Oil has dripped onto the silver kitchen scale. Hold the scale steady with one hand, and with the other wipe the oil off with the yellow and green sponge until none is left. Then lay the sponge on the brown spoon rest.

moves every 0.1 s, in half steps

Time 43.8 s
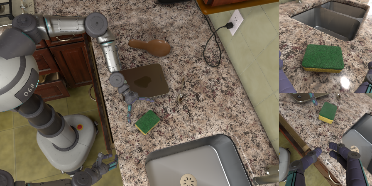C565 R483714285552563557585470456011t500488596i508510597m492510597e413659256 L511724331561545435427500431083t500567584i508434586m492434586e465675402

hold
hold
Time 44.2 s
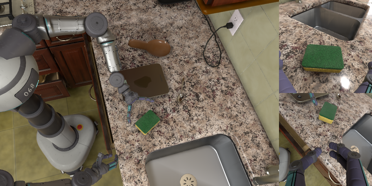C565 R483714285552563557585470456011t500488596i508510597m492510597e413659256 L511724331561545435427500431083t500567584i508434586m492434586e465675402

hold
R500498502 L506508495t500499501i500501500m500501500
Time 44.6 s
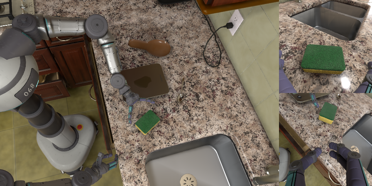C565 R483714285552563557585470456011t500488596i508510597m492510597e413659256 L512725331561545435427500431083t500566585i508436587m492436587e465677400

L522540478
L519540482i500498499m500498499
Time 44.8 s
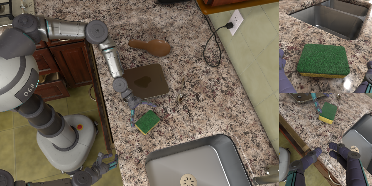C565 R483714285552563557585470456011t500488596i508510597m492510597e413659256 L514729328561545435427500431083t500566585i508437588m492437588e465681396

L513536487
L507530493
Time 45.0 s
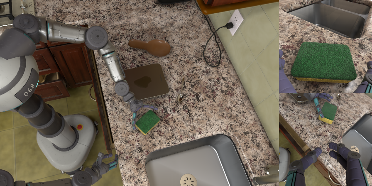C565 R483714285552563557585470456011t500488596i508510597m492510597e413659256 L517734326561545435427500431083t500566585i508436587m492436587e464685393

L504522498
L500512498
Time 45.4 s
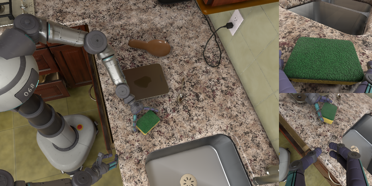C565 R483714285552563557585470456011t500488596i508510597m492510597e413659256 L517738326561545435427500431083t500566585i508435587m492435587e463688392

hold
Lt500496503i500504502m500504502
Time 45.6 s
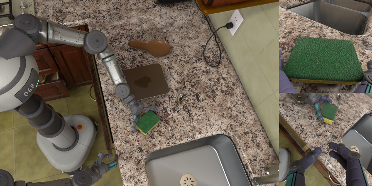C565 R483714285552563557585470456011t500488596i508510597m492510597e413659256 L517738326561545435427500431083t500566585i508435587m492435587e463688392

Lt500493506i500507505m500507505
Lt500490508i500510507m500510507
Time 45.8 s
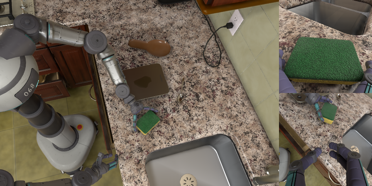C565 R483714285552563557585470456011t500488596i508510597m492510597e413659256 L517738326561545435427500431083t500563587i508438588m492438588e463688392

Lt500489508i500511508m500511508
Lt500489506i500511506m500511506
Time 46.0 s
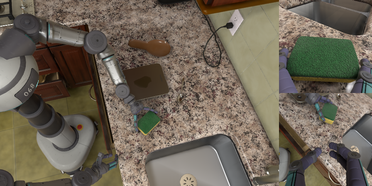C565 R483714285552563557585470456011t500488596i508510597m492510597e413659256 L517737326561545435427500431083t500559591i508442591m492442591e463688392

Li500506503
Lt500493502i500506502m500507503
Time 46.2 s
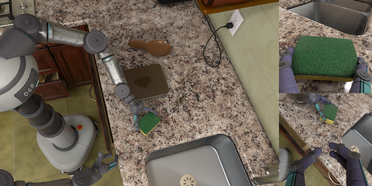C565 R483714285552563557585470456011t500488596i508510597m492510597e413659256 L517737326561545435427500431083t500552595i508449596m492447595e463688392

Lt500497501i500504501
hold
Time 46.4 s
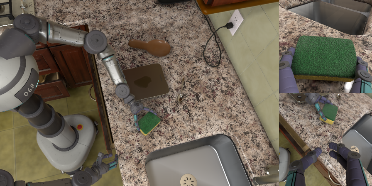C565 R483714285552563557585470456011t500488596i508510597m492510597e413659256 L517737326561545435427500431083t500551595i508450596m492448595e463688392

Lt500498501i500503501
Lt500497501m500504501
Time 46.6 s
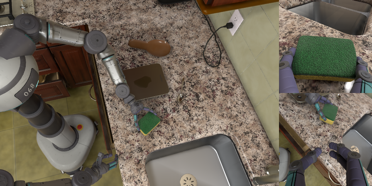C565 R483714285552563557585470456011t500488596i508510597m492510597e413659256 L517737326561545435427500431083t500551595i508451596m492449595e463688392

hold
hold
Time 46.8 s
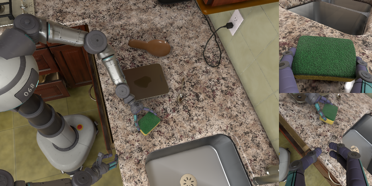C565 R483714285552563557585470456011t500488596i508510597m492510597e413659256 L517737326561545435427500431083t500550595i508451596m492450595e463688392

Lt500491503i500507502m500508503
Lt500478505i500517504m500518505
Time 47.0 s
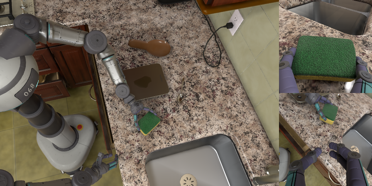C565 R483714285552563557585470456011t500488596i508510597m492510597e413659256 L517737326561545435427500431083t500549595i508452596m492450595e463688392

Lt500473504i500521504m500522505
R499500506502502500500 L500492500t500481503i500515503m500516504
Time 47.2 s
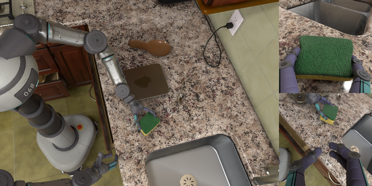C565 R483714285552563557585470456011t500488596i508510597m492510597e413659256 L517737326561545435427500431071t500540598i508459598m492456598e463688392

R500502518504506502500 L500480500t500491501i500507501m500509502
R503506540510512501500 L500460502t500498500i500501500m500504501
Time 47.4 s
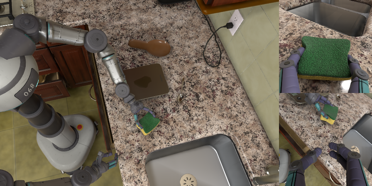C565 R483714286553563557584470455011t500488596i508510597m492510597e413659256 L517736326561545435427500431064t500537599i508463599m492459599e464686393

R506510564516518501500 L499438506t500501499i500498499m500502500
R505514582520524502500 L495438531t500501499i500498499m500501500
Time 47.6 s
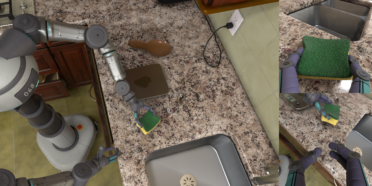C565 R484715293557560557581474447011t500488596i508510597m492510597e414660257 L517729326561545435427500431069t500540598i508462599m492458598e465680394

R504514594522528502500 L488458565500498500500t500500499i500499499m500502499
R507514600522530502500 L480480592t500499499i500500499
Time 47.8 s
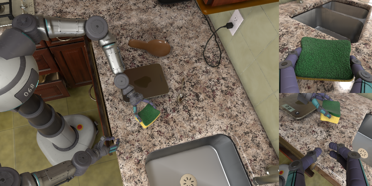C565 R484717301560557556577478439011t500488596i508510597m492510597e416663258 L516725331562545436428500431073t500542597i508460598m492456598e465675402

R507516602524530502500 L477494602500498500500m500503500
R507516600524530502500 L479498604t500498500
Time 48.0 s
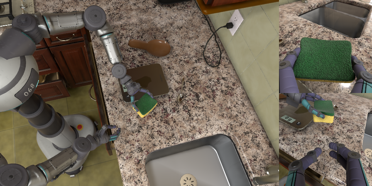C565 R485719315568551553567487427011t500488596i508510597m492510597e419669261 L513723344562545436428500430076t500544596i508458597m492456597e462674412

R507514600524530502500 L479500606500498500500i500501500
R507514600522530502500 L479502604500496500500
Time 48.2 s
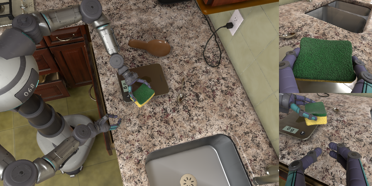C565 R486720325573547550559495419011t500488596i508510597m492510597e422676266 L510723356563545437429500430077t500545596i508458597m492455597e457674422

R507516600522530502500 L478502596t500497501i500501500m500503501
R510520593522526502500 L483500578
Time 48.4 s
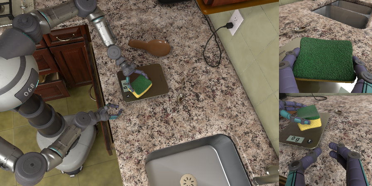C565 R487722337578544545549502413011t500488596i508510597m492510597e425684273 L508724367563545437430500429077t500545596i508458597m492455597e450675430

R515526583518520500500 L491500553
R518528563510514501500 L494500529500498500500
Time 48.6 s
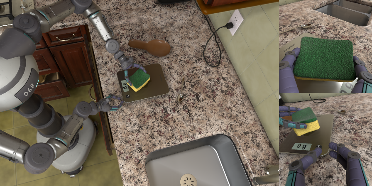C565 R488725346581541542542509410011t500488596i508510597m492510597e427690282 L507724373563545438430500429078t500546596i508457597m492455597e446675434

R515526539504508500500
R510518519
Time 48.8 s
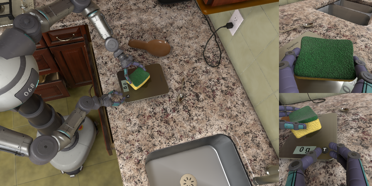C565 R490728351582541540539511408011t500488596i508510597m492510597e427693288 L506724374564545438430500428078t500546596i508457597m492455597e445675434

hold
hold
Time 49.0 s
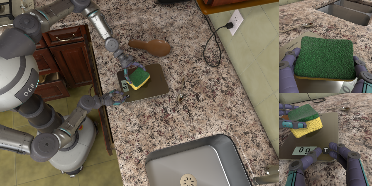C565 R491729352582541540539511408011t500488596i508510597m492510597e427694290 L506724374564545438430500428079t500546596i508457597m492455597e445675434

hold
hold
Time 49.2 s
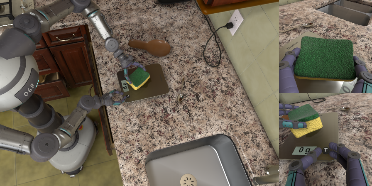C565 R490729351582541540539511408011t500488596i508510597m492510597e427694290 L506724374564545438430500428079t500546596i508457597m492455597e445675434

hold
R500500498
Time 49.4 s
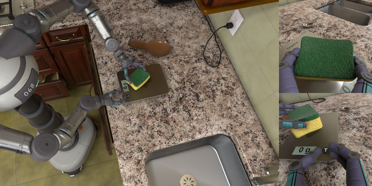C565 R490729351582541540539511408011t500488596i508510597m492510597e427694289 L506724374564545438430500428079t500546596i508457597m492455597e445675434

Li500501500
hold
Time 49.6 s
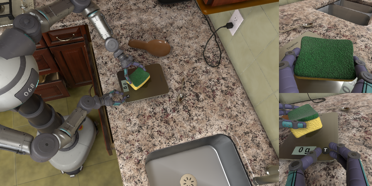C565 R491729351582541540539511408011t500488596i508510597m492510597e427694289 L506724374564545438430500428079t500546596i508457597m492455597e445675434

hold
R504508502 L500504500t500497501
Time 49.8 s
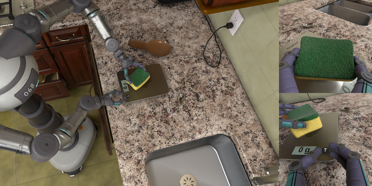C565 R491729351582541540539511408011t500488596i508510597m492510597e427694289 L506724374564545438430500428079t500546596i508457596m492455597e445675434

R508516503 L500508500
R508520505 L500514500
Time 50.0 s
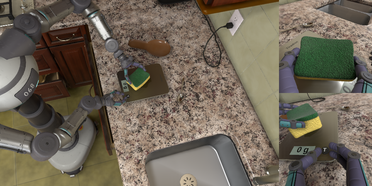C565 R491731352582541540539511408011t500488596i508510597m492510597e427695291 L506725374564545438430500428079t500546596i508457596m492455597e445676434

R506522503 L500520500
R502518502 L500518500
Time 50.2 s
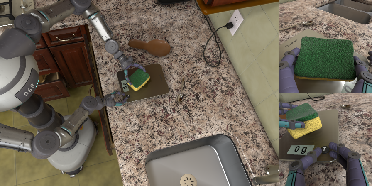C565 R492733352582541540539511408011t500488596i508510597m492510597e427696293 L507726374564545438430500428079t500546596i508457596m492455597e445678434

R500514500 L500512500
hold
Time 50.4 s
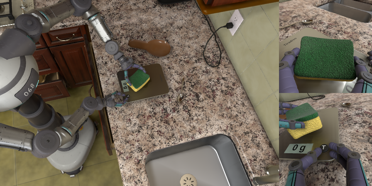C565 R492735352582541540539511408011t500488596i508510597m492510597e426697293 L507728374564545438430500428080t500547596i508457596m492455597e445679433

hold
hold
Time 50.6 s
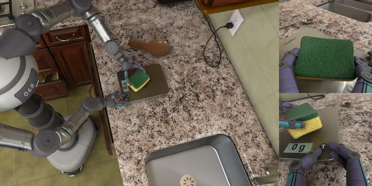C565 R492735352582541540539511408011t500488596i508510597m492510597e426697293 L507728374564545438430500428080t500547596i508457596m492455597e445679433

hold
hold
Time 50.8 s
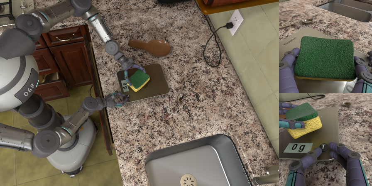C565 R492735352582541540539511408011t500488596i508510597m492510597e426697293 L507728374564545438430500428080t500547596i508457596m492455597e445679433

Le506492497
Le510486495
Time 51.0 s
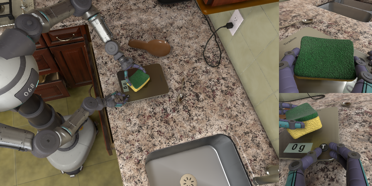C565 R492735352582541540539511408011t500488596i508510597m492511597e426697293 L507728374564545438430500428080t500547596i508457596m492455597e446678433

Le510484495
Le511484493
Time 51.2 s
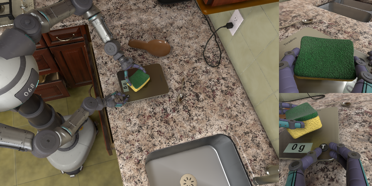C565 R492735352582541540539511408011t500488596i508510597m492510597e426697293 L507728374564545438431500428080t500547596i508457596m492455597e447677433

Le511482493
Le513480491
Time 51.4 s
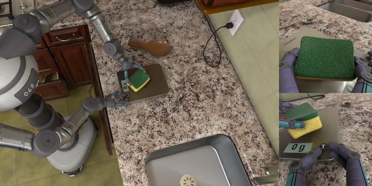C565 R492735352582541540539511408011t500488596i508510597m492510597e426697293 L507728374564545438430500428080t500547596i508457596m492455597e448675432

Le515478489
Le513478489
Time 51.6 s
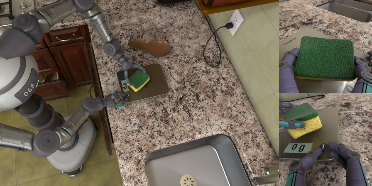C565 R492735352582541540539511408011t500488596i508510597m492510597e426697293 L507728374564545438430500428080t500547596i508457596m492455597e450672431

Le515478487
Le520474480
